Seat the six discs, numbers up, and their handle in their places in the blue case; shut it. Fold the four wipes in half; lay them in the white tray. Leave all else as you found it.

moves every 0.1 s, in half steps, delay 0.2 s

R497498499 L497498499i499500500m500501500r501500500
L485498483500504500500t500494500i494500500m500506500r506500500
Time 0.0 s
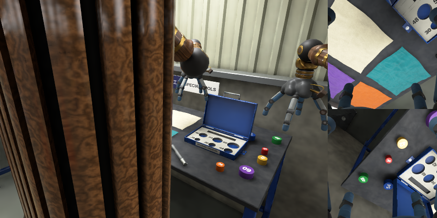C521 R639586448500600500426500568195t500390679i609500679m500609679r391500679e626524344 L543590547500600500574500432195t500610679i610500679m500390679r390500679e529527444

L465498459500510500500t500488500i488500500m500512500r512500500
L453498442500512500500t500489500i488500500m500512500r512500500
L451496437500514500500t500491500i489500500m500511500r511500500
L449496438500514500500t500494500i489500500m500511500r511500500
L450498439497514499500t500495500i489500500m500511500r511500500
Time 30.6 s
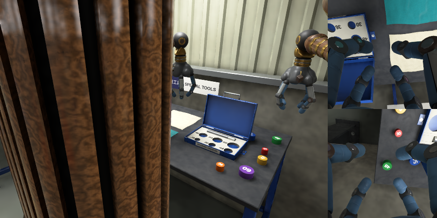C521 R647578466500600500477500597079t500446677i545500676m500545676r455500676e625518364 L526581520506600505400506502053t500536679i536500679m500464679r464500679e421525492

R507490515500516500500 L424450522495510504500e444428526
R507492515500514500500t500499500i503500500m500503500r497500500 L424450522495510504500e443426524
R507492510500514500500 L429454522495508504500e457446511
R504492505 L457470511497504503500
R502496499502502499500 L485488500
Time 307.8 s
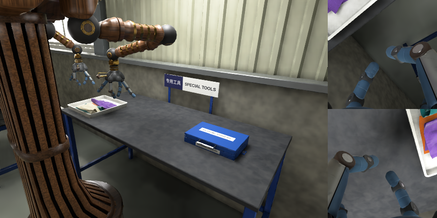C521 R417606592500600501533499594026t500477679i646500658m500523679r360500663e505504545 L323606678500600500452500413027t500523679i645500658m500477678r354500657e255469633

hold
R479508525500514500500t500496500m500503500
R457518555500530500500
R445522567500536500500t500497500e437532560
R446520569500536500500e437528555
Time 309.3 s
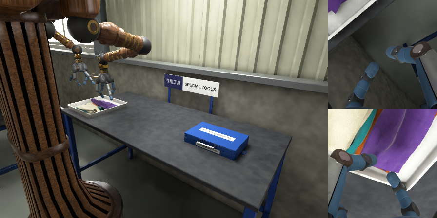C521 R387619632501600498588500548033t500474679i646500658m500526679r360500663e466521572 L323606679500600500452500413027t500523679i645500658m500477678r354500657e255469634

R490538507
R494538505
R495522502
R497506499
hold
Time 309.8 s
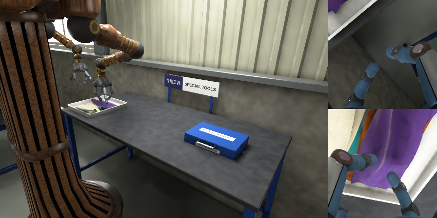C521 R381628639501600499592500539033t500474679i646500658m500526679r360500663e456528574 L323606678500600500452500413027t500523679i645500658m500477678r354500657e255469634

hold
R497508499
R493518499
R489522501e477508506
R492520502
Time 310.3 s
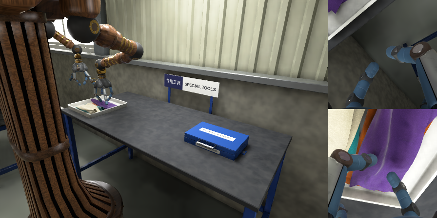C521 R380631640501600500592499539033t500474679i646500658m500526679r360500663e455529574 L323606678500600500452500413027t500523679i645500658m500477678r354500657e255469634

R495516498
R498514496
R501512497
R501510497
R501506497
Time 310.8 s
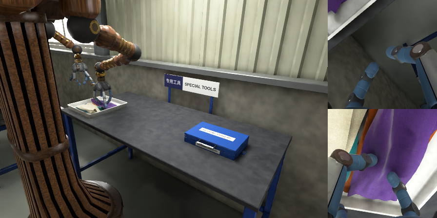C521 R378636640501600500592499539033t500474679i646500658m500526679r360500663e452531575 L323606679500600500452500413027t500523679i645500658m500477678r354500657e255469634

hold
hold
hold
Rt500505500m500495500
hold
Rt500505500m500495500
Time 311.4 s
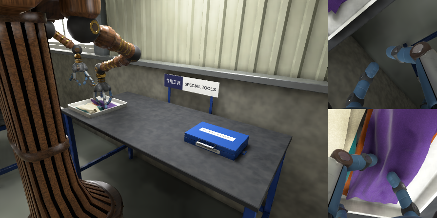C521 R378638640501600500592499539033t500474679i646500658m500526679r360500663e452532575 L323606679500600500452500413027t500523679i645500658m500477678r354500657e255469634

Rt500505500m500495500
Rt500505500m500495500
Rt500505500m500495500
Rt500505500m500494500
Rt500505500m500494500
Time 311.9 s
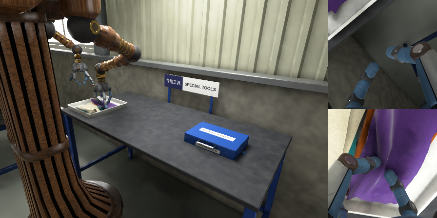C521 R378638640501600500592499539016t500482679i646500658m500518679r360500663e452532575 L323606679500600500452500413027t500523679i645500658m500477678r354500657e255469634

Rt500505500m500494500
Rt500505500m500494500
Rt500505500m500494500
Rt500506500m500492501
Rt500506499m500492500
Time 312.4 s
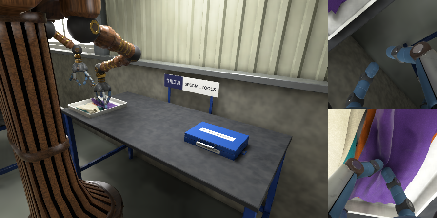C521 R378638640501600500592499539001t500490679i646500658m500511680r360500663e452532575 L323606679500600500452500413027t500523679i645500658m500477678r354500657e255469634

Rt500508500m500491498
Rt500512494i498500502m500479490r496500496
Rt500521485i494500505m500464478r499500499
Rt500529477i493500506m500452465r503500502
Rt500529478i492500506r505500504
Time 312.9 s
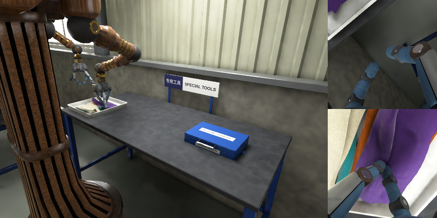C521 R378638640501600500592499539000t500494681i645500658m500507683r360500663e452532575 L323606679500600500452500413027t500523679i645500658m500477678r354500657e255469634

Ri492500506r505500504
Ri492500506r503500502
Ri492500505r502500501
Ri492500505r502500501
Ri492500505r503500502
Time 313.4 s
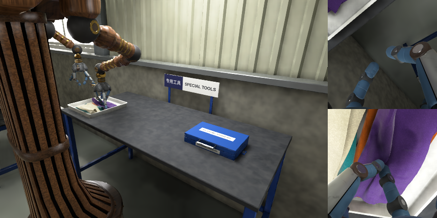C521 R378638640501600500592499539000t500491681i633500668m499504681r369500670e452532575 L323606679500600500452500413027t500523679i645500658m500477678r354500657e255469634

Ri492500505r505500503
Ri493500504
hold
Rr503500501
Ri498500501r503500501
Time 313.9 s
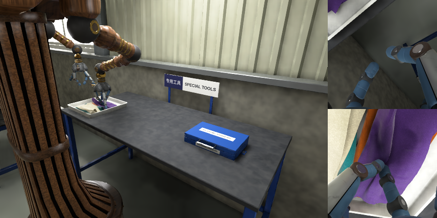C521 R378638640501600500592499539000t500491681i621500675m499504681r375500673e452532575 L323606679500600500452500413027t500523679i645500658m500477678r354500657e255469634

Rr503500502
Rr505500502
Ri499500500r504500502
Ri499500500r502500501
Ri499500500r503500501
R498500496i497500501r502500501
R496498491500504500500
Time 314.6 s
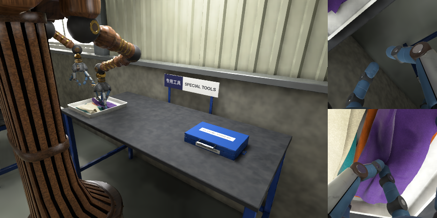C521 R378638640501600500592499539000t500491681i618500676m499504681r381500676e452532575 L323606679500600500452500413027t500523679i645500658m500477678r354500657e255469634

R492498488500506500500r502500500
R492496488500508500500m501458468
R492496488500508500500r501500500
R492496488500508500500
R492496488500506500500
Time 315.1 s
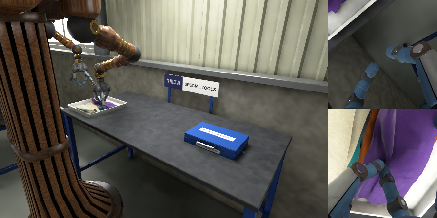C521 R377638638501600500594499534000t500491681i616500677m499503681r385500677e452533574 L323606679500600500452500413027t500523679i645500658m500477678r354500657e255469634

R496496491501504502500
hold
R501498497500500500500
hold
R498498496499500498500
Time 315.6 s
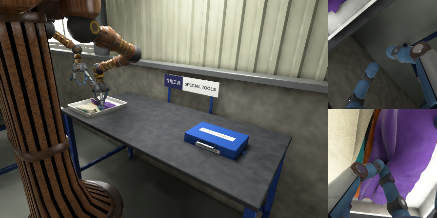C521 R376637637500600500595500531000t500491681i616500677m499503681r384500677e453533574 L323606679500600500452500413027t500523679i645500658m500477678r354500657e255469634

R498496496492500497500
R498494495488500497500
R495494489490502498500
R497496484e491496504
R499498483499504498500
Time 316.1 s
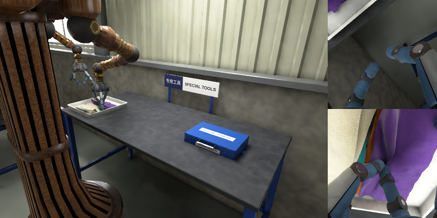C521 R375637636502600494595500531000t500491681i616500677m499503681r384500677e449533575 L323606679500600500452500413027t500523679i645500658m500477678r354500657e255469634

R499496483
R496496482500502500500
R498498486500502500500
R498500490
hold
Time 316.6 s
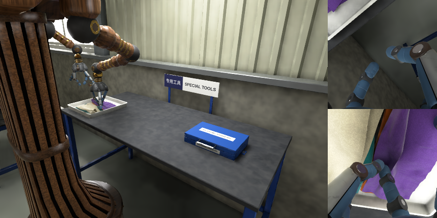C521 R375636632503600493596500528000t500491681i616500677m499503681r384500677e450532575 L323606678500600500452500413027t500523679i645500658m500477678r354500657e255469634

hold
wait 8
R503498492
R503498488
R503498488
R504498489
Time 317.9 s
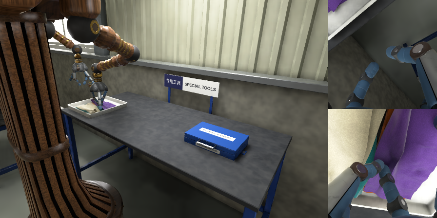C521 R374637632503600493596499528000t500491681i616500677m499503681r384500677e450532575 L323606679500600500452500413027t500523679i645500658m500477678r354500657e255469634

R505498487498500501500
R505500487
hold
hold
hold
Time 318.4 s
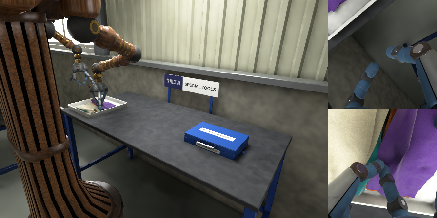C521 R375637629502600492596500528000t500491681i616500677m499503681r384500677e453533574 L323606679500600500452500413027t500523679i645500658m500477678r354500657e255469634

hold
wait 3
R501492497t500530479i501500500m501459470r499500500
R501488497t500516488i510500495m501477485r490500495
R501486497502500499500t500498496i517500491m501500495r483500491
R500488496t500489498i521500487m500510496r474500483
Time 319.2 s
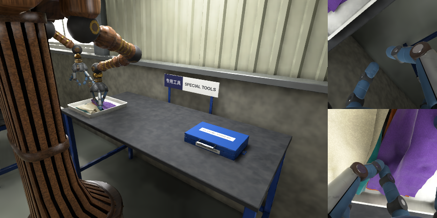C521 R376636628502600492596500528000t500491681i616500677m499503681r384500677e453533574 L323606679500600500452500413027t500523679i645500658m500477678r354500657e255469634

R498488496t500489500i519500487m500518500r481500487e499490503
R501484497503500501500t500492501i515500489m500517501r486500489e502488504
R504472494503498501500t500497500m500511502e510482502
R507462490504496500500
R507454492505494502500
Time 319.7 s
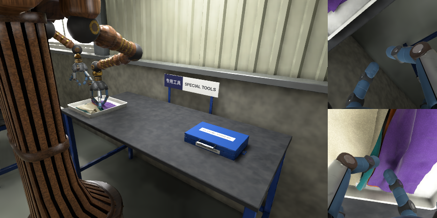C521 R376633628502600493596500528018t500480679i642500661m500517679r357500660e454530574 L323606679500600500452500413027t500523679i645500658m500477678r354500657e255469634

R507456492503494503500i502500498
R506474493
R500490496500498500500
hold
R499498498i503500497
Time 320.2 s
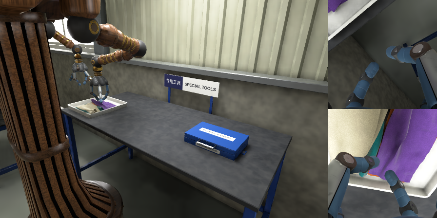C521 R377623627501600497595500532022t500479679i644500659m500520679r354500658e461525573 L323606678500600500452500413027t500523679i645500658m500477678r354500657e255469634

R504496494500498500500t500498500m500503500 Lt500503500m500497500
R517482475502492499500t500492500m500508500 L498492495t500509500m500491500
R532468455503484501500t500487500m500513500e546476485 L491486491t500514500m500486500
R539460445501482502500t500483500m500517500e555468481 L489482490t500517500m500483500
R540460444501482502500t500483500m500519500 L489482490t500517500m500481501
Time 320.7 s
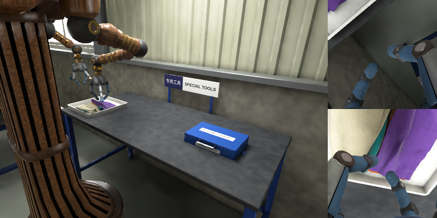C521 R379621624502600498593499536031t500474679i644500660m500525679r354500658e463524573 L322606678500600500452500413037t500529679i645500658m500472678r354500657e255469633

R539460445501480502500t500482500m500519500 L490484492t500517500m500481501
R539460445500480500500t500483500m500519500 L488486492t500517500m500481500
R539460445500480500500t500482500m500519500e549472473 L488484492t500518500m500481500
R539464445500482500500t500483500m500519500e548472471 L490484492t500518500m500481500
R536470448500484500500t500482500m500519500e541472475 L489484490t500518500m500481500
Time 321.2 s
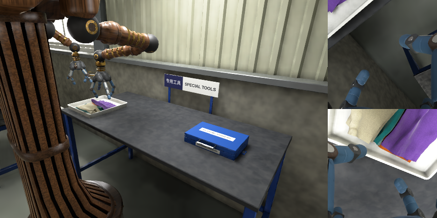C521 R390610609500600500585500553086t500447679i644500660m500552679r354500658e479517565 L319602676500600500452500413092t500556679i645500658m500445679r354500657e252465630

R533476452498488501500t500483500m500519500 L489486490t500517500m500482500
R532478455497490499500t500482500m500519500 L489484490t500517500m500482500
R531480453499488498500t500483500m500518500 L490484492t500517500m500482500
R531482453499488498500t500483500m500518500 L488484492t500515500m500482500
R531480453498490501500t500481500m500518500e532482470 L490484492t500517499m500482499
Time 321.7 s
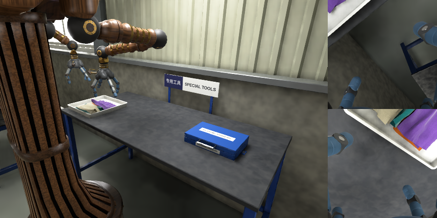C521 R399604598500600501578500563137t500422679i644500660m500578679r354500658e492510557 L316598675501600500452500413143t500582679i645500658m500419679r354500657e250462626

R531480453498490501500t500482500m500518500e534476469 L489484490t500515500m500482499
R531480453500488500500t500489500m500515499 L489486490
R531482453499488498500t500494500 L489486490t500505501m500494500
R532480455499490498500t500495499 L490482492t500505499
R531480453497490499500t500497500 L490484492t500502499
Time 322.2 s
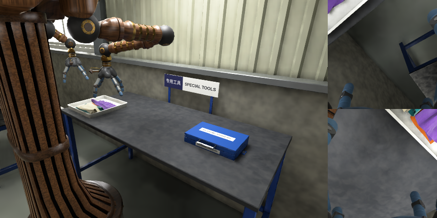C521 R408598584500600501569499572195t500393679i644500660m500608679r354500658e502505548 L313594673501600500451501413195t500607679i645500658m500390679r354500657e248459622

R530482455498490501500t500499500e528476465 L490486492t500501500
R518488472500492500500e517484479 L492490493
Re503496497
R499500498
hold
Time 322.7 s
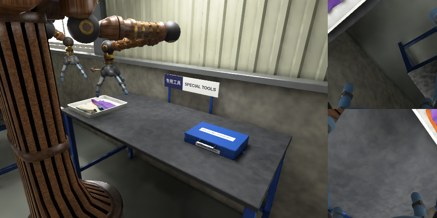C521 R415594575500600501563499578195t500390679i644500660m500610679r354500657e510500539 L310591671501600500452500413195t500610679i645500658m500390679r354500657e247456618

hold
hold
hold
R500498496
hold
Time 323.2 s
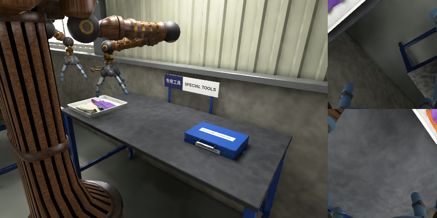C521 R415594575500600500563500578195t500390679i644500660m500610679r354500657e509500539 L310591672500600500452500413195t500610679i645500658m500390679r354500657e247456618

hold
hold
hold
hold
hold
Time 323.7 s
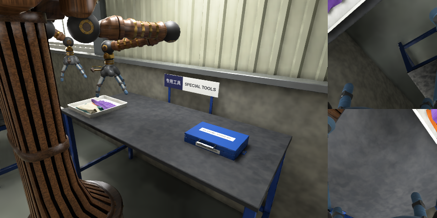C521 R415594575500600500563500578195t500390679i644500660m500610679r354500657e509500539 L310591672500600500452500413195t500610679i645500658m500390679r354500657e247456618

hold
hold
hold
hold
hold
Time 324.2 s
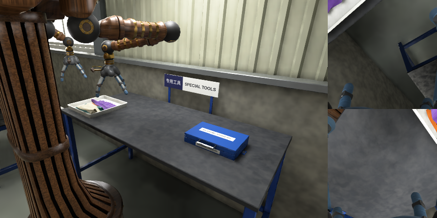C521 R415594575500600500563500578195t500390679i644500660m500610679r354500657e509500539 L310591672500600500452500413195t500610679i645500658m500390679r354500657e247456618

done
